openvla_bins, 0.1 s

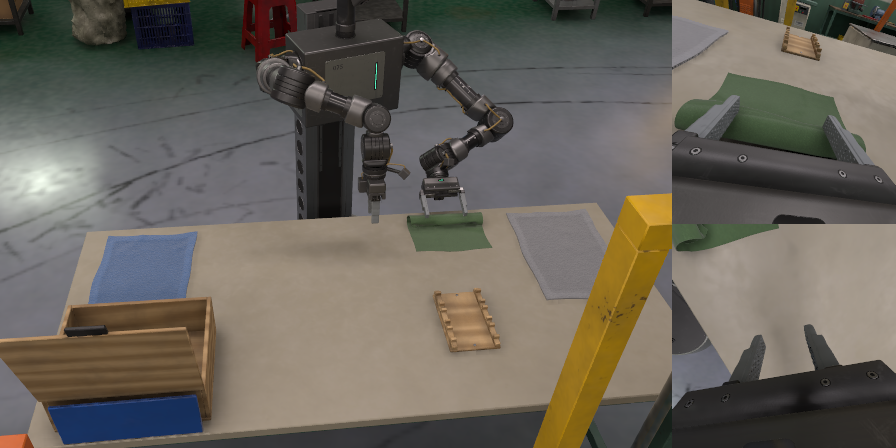R 107 -29 1853, 0 87 48, 11 48 -87, 51. L 339 -35 1985, 9 83 -54, -99 5 -9, 109. Base. Camera 1259, 1 -78 -63

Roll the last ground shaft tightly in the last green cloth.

128 128 128 128 128 128 119 129 130 126 128 128 128 252 128 128 128
